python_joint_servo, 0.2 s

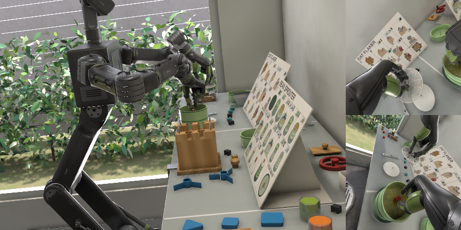R joints 79 57 -78 122 83 -58 5, 412 -122 140, 0 0 -100, 50 87 0, 10, tips 15 29 124, 15 65 126, 6 44 74, -10 41 64, -22 40 58. L joints 76 28 -64 118 51 -100 66, 462 51 195, -1 1 -100, -98 18 1, 10, tips 15 -33 124, 24 -58 126, 7 -58 125, -10 -43 56, -22 -41 51. Torso joints 447. Base. Camera 486 -1898 583, -9 96 -26, 99 6 -13
right.servo_j([1.373, 0.996, -1.367, 2.137, 1.447, -1.013, 0.091])
right.gripper.move(0.010)
right.move_thumb(0.015, 0.029, 0.124)
right.move_index(0.015, 0.065, 0.126)
right.move_middle(0.006, 0.044, 0.074)
right.move_ring(-0.010, 0.041, 0.064)
right.move_little(-0.022, 0.040, 0.058)
left.servo_j([1.323, 0.491, -1.123, 2.055, 0.895, -1.747, 1.145])
left.gripper.move(0.010)
left.move_thumb(0.015, -0.033, 0.124)
left.move_index(0.024, -0.058, 0.126)
left.move_middle(0.007, -0.058, 0.125)
left.move_ring(-0.010, -0.043, 0.056)
left.move_little(-0.022, -0.041, 0.051)
torso.move(0.447)
base.move(0.000, 0.000, 0.000)

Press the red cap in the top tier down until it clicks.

right.servo_j([1.373, 0.998, -1.366, 2.138, 1.448, -1.011, 0.089])
right.gripper.move(0.015)
right.move_thumb(0.015, 0.026, 0.124)
right.move_index(0.015, 0.067, 0.126)
right.move_ring(-0.011, 0.041, 0.064)
right.move_little(-0.022, 0.040, 0.059)
left.gripper.move(0.000)
left.move_thumb(0.016, -0.045, 0.121)
left.move_index(0.022, -0.051, 0.123)
left.move_middle(0.006, -0.052, 0.122)
left.move_ring(-0.010, -0.042, 0.056)
left.move_little(-0.021, -0.041, 0.051)
